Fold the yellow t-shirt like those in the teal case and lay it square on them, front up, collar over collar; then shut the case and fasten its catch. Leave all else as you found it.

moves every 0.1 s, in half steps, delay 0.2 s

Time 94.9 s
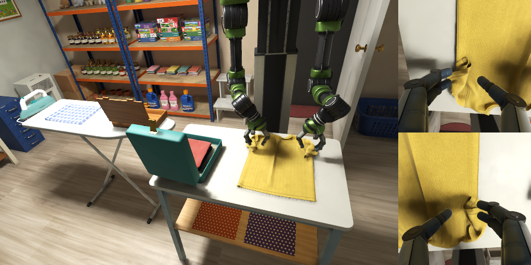C536 R550694487500600500406500535045t500468645i512530646m488530646e540653578 L610693464499600500406499535046t500532646i512469647m488469647e645652540

hold
hold
R493498509 L508500503
R485500515500500502500 L518500505500500498500
R476500522 L529500508500498496500
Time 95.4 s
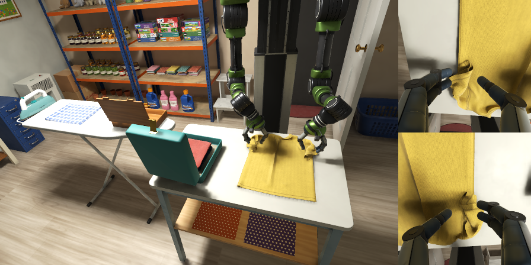C536 R549694488500600500406500535045t500468645i512530646m488530646e540653579 L610693463500600500406500535046t500532646i512469647m488469647e645652540

R470502526502500504500 L535500509498498494500
R464504531502500506500 L541504511498500494500
R463506535503500508500 L543508511498500494500
R463510537503500508500 L545512513497500492500
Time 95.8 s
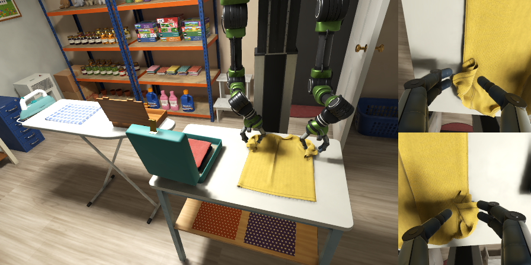C536 R545694491499600501406499535045t500468645i512530646m488530646e541653582 L615693464502600500406502535046t500532646i512469647m488469647e646652542

R465512535503500508500 L543516513497500492500
R470516532 L539520513497500492500
R476518528502498506500 L533524513498500494500
R484526523 L525530512
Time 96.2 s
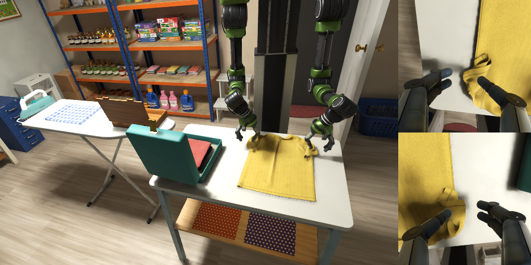C536 R539696497495600502407495535045t500468645i512530646m488530646e542652587 L622696466505600498406506535046t500532646i512469647m488469647e647653546

R489534519 L519534511
R493538515500500502500 L515536509
R497534510 L511532509
R498524506 L506522506
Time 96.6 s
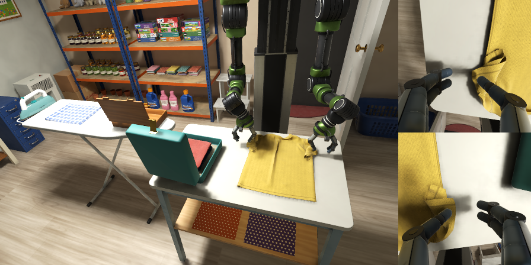C536 R536700501493600503406492534045t500468645i512530646m488530646e543652589 L627701467507600497406508535046t500532646i512469647m488469647e647653548

hold
hold
hold
hold
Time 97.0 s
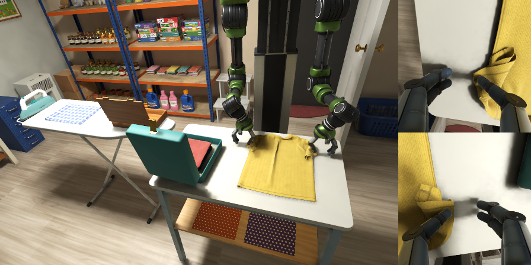C536 R536704502493600503407492535045t500468645i512530646m488530646e543652590 L628704468507600497406508535046t500532646i512469647m488469647e647653549

hold
R500500502 L500500502
L500502502
R500502502
R500502502 L500504502
R500504502
L500504502
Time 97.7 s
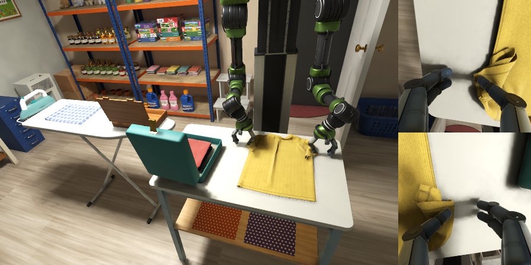C536 R536705502493600503407492535045t500468645i512530646m488530646e543652590 L628705468507600497407508535046t500532646i512469647m488469647e647653549

R500502502
R500502502
hold
hold
Rm500501501
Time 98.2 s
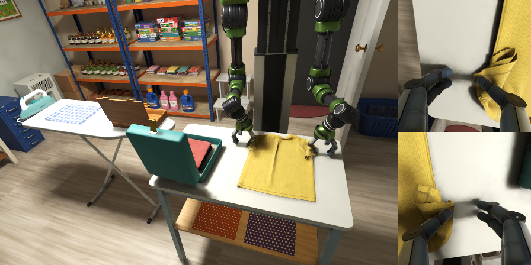C536 R536705502493600503407492535046t500468645i512530646m488531647e543652590 L628705468507600497406508535045t500532645i512469647m488469647e647653549

hold
Lt500501500
R498500502t500500501 L502502502
R494500506 L508502501
R489500513 L516500503
R485500517 L522500502
R483500517t500501500 L524500504
R481500517 L524500504t500500501
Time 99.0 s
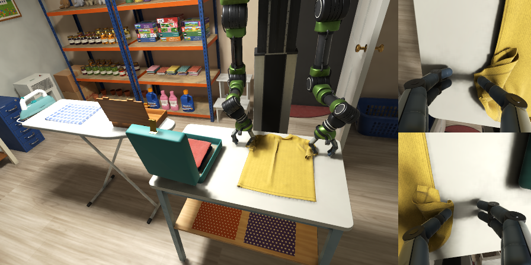C536 R535705503493600503406492535046t500467646i512530646m488531647e544651591 L629705468507600497406507535046t500533645i512469647m488469647e647653549

R481500517 L524500502
R481500517 L524500502
R483500517 L524500502
R483500517 L524500504t500499500
